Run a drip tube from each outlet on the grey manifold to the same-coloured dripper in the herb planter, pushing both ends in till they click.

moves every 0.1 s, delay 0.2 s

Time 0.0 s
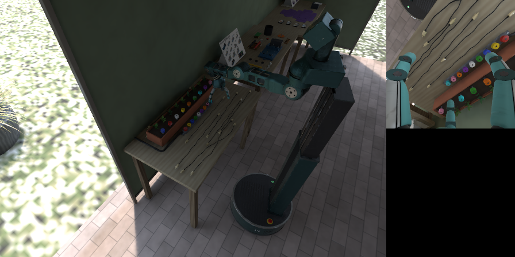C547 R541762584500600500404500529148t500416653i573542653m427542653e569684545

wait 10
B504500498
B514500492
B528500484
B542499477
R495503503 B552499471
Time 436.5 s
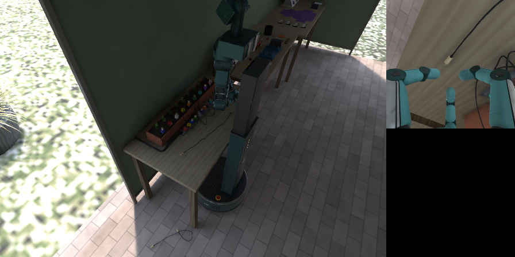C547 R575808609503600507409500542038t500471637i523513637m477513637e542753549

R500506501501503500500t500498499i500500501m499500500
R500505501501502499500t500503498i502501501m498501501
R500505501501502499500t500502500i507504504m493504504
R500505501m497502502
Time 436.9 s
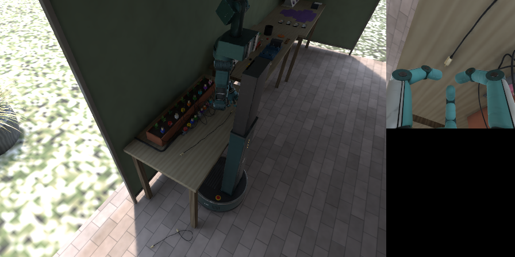C547 R575810610504600508411500546024t500473636i515509633m485509632e542753549

R500505501501501500500
R500504501501501500500
R500504500
R500503500500501500500
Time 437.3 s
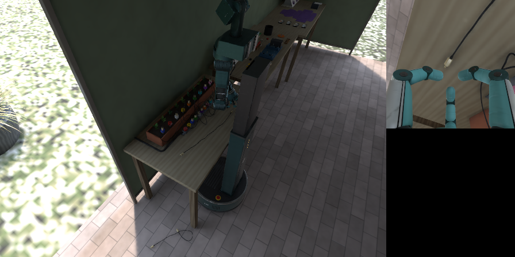C547 R575812610505599509412500548033t500475636i522512636m479512636e542753549

R500503500
R500503500
hold
hold
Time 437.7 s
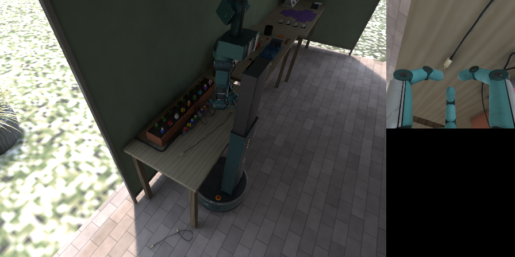C547 R575814610505599509413500549033t500475636i522513636m479512636e542753549

hold
R501513497
R503526493500499500500
R503530492
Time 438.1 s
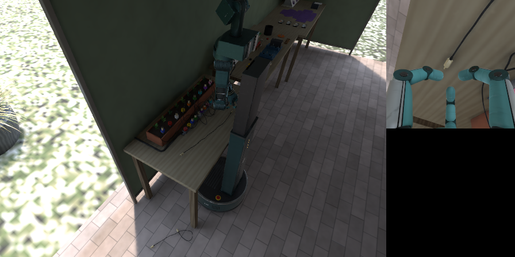C547 R575815610505599509413500549033t500475636i522513636m479512636e542753549

R502525495
R500518498
R500513500
R500508501
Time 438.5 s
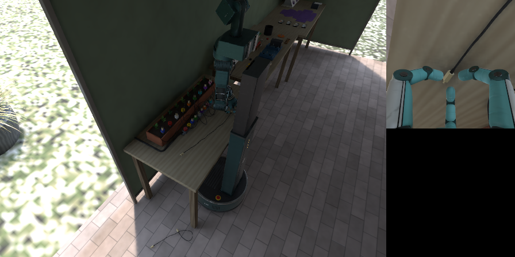C547 R576826607505599509413500549033t500475636i522513636m479512636e542753548

R500504500
R500502500
hold
hold
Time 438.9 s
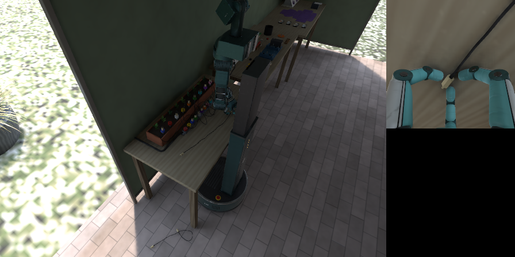C547 R576829608505599509413500549033t500475636i522513636m479512636e543753549

Rt500503500i498499500m502499500
Rt500506500i496498500m504498500
hold
Rt500504500i496498500m504498500
Rt500503500i496498500m504498500
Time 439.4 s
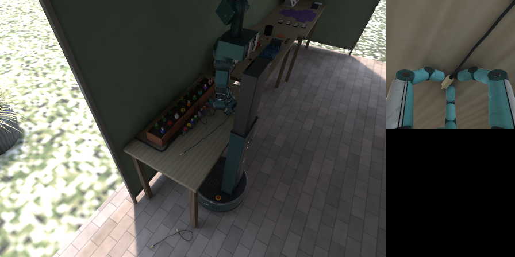C547 R576829608505599509413500549027t500479636i520511636m481511636e543753549

Rt500503500i496498500m504498500
Rt500499500i496498500m500500499
Rt500498500i496498500m499500500
Ri496498500
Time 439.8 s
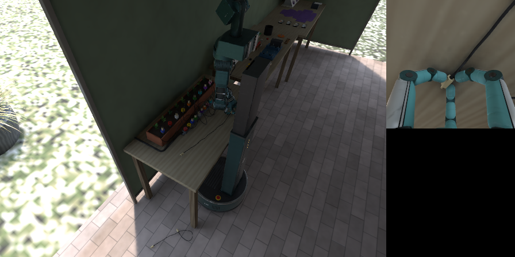C547 R576829608505599509413500549020t500482637i515509636m484509637e543753549

Ri496497500
Ri496497500
Rt500501499i499500499m501499499
Rt500509495i491495492m511494493
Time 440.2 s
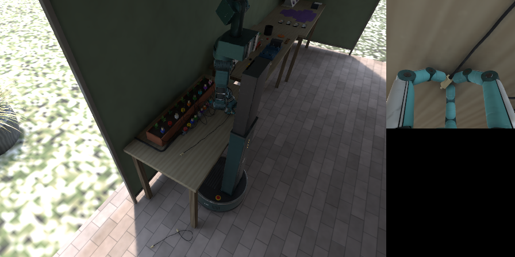C547 R576829608505599509413500549018t500480637i511507637m483510637e543753549

Rt500514491i485491486m517490487
R500499500t500512493i487493489m513492490
R500497500t500510494i491495493m509495493
R500495500t500512494i491495493m509495494
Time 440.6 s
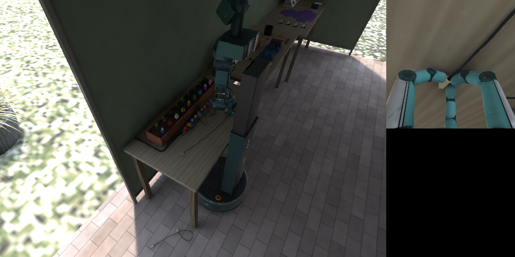C547 R576829608505599509413500549010t500482636i507504633m489506634e543753549

R500490500t500513493i490494493m509495494
R500484500t500514492i490494492m510494493
R500480500t500515491i489494491m511494492
R500479500t500516490i488493490m511494491
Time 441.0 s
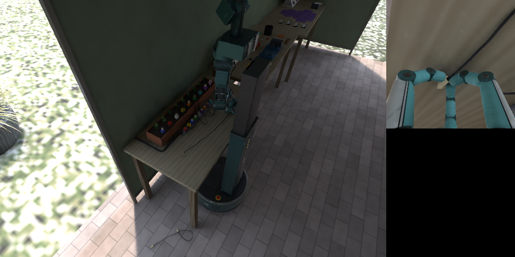C547 R576826608505599509413500549009t500481637i506503633m490506634e543753549

R500486500t500517490m512493491
Ri487493489m512493490
Rt500518489i486492488m513493489
R500500500t500519488i486492487m514492488
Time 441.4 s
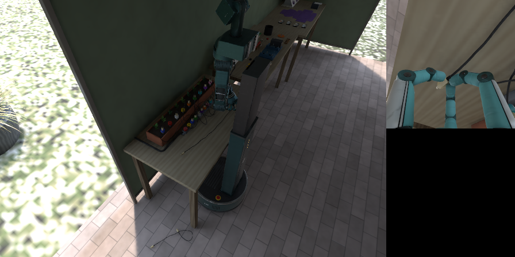C547 R576819608505599509413500549008t500480637i506503634m491505634e542753547

Rt500520487i485491486m514492487
Rm515491486
Ri484491485
Rt500521486i483490484m516491485
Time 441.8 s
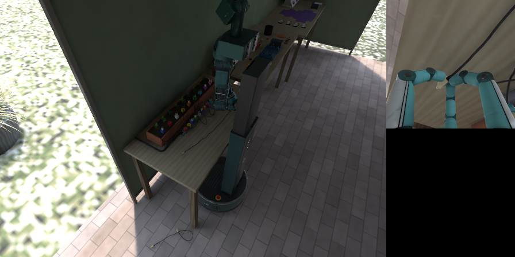C547 R576819608505599509413500549008t500481638i505503634m491505634e542753547

hold
Rt500522485i482490482m517490484
Rm518490483
Rt500523484i481489481m518489482
R499498500i481489480m519489481
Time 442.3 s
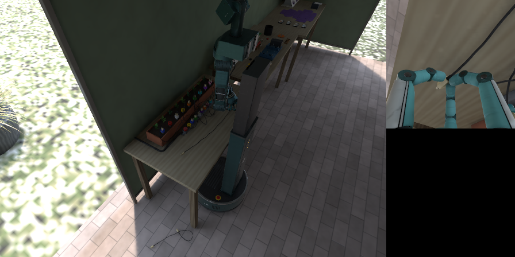C547 R576819608505599509413500549007t500481638i505503634m491505634e542753547

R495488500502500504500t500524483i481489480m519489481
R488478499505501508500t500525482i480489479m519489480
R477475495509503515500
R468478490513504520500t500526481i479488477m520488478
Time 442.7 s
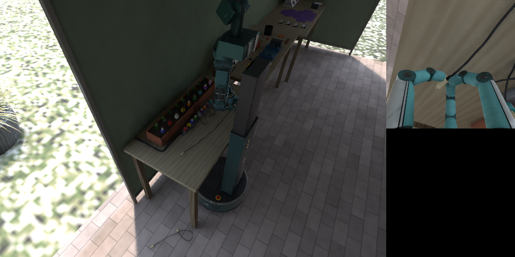C547 R576817608503599510413498549007t500480638i505503634m492505634e542753547

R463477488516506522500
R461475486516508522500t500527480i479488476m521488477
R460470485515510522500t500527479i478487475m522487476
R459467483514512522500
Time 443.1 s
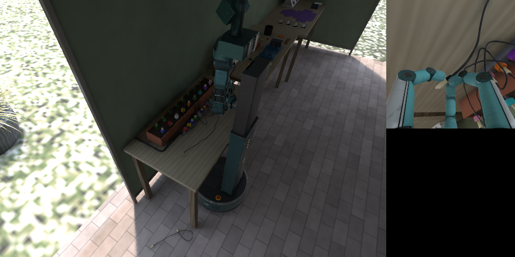C547 R563807605480594528420468550006t500480638i504502634m492505635e539753536

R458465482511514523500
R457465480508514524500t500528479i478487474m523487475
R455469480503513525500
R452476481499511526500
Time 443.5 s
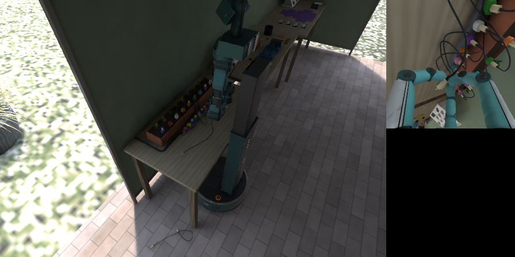C547 R545793599460576551444436553006t500480638i504502635m492505635e531750520

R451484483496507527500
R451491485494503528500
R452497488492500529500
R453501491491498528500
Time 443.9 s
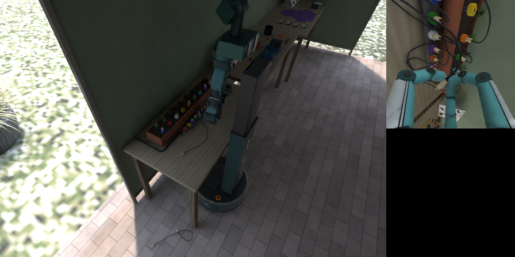C547 R525782591445558560480421558006t500480638i504502635m492505635e525745509

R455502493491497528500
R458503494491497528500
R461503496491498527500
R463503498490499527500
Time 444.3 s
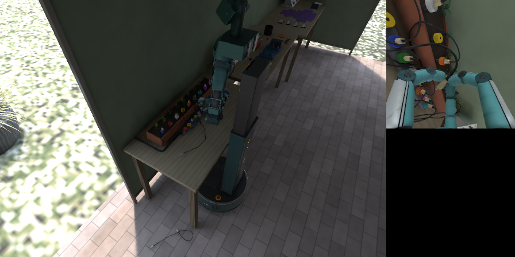C547 R504780587425538554510427567006t500480638i504502635m492505635e528744506

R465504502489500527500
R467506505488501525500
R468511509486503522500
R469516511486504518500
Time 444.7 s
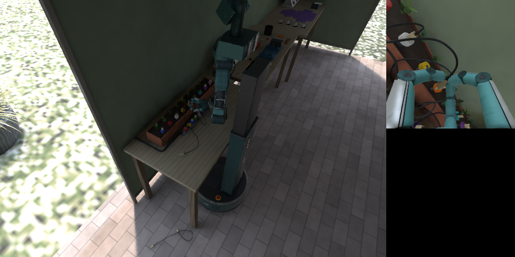C547 R488780586414513549536446576006t500480638i504502635m492505635e537746508

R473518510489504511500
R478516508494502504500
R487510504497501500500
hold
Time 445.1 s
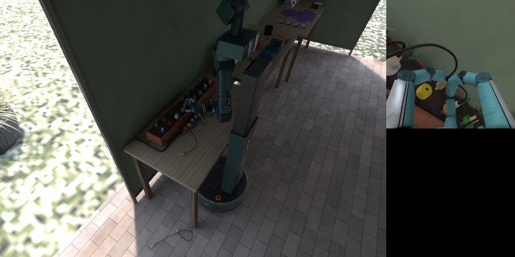C547 R476784590415499553551471581006t500480638i504502635m492505635e546749517

hold
hold
hold
hold
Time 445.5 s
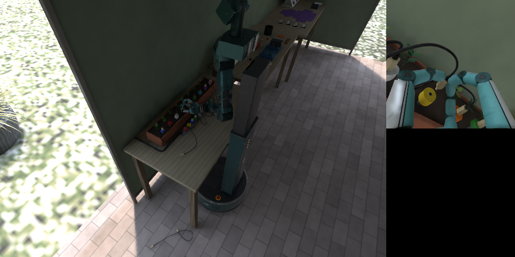C547 R473787591416500554552474581006t500480638i504502635m492505635e548750519

hold
hold
hold
hold
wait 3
